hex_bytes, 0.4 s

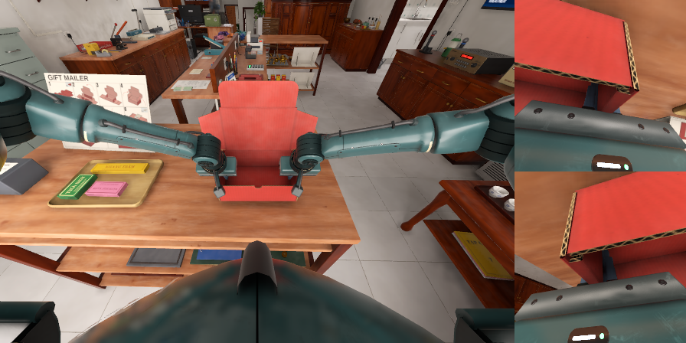R 123 437 408, 0 90 44, -100 0 0, 9. L -117 437 407, 0 89 45, -100 0 0, 9. Base. Head 0 46. Camera 479, 0 71 70, 100 0 0

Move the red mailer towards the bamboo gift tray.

80980D7F8800800800FFF80380D7F8800800800FFF800800800800800
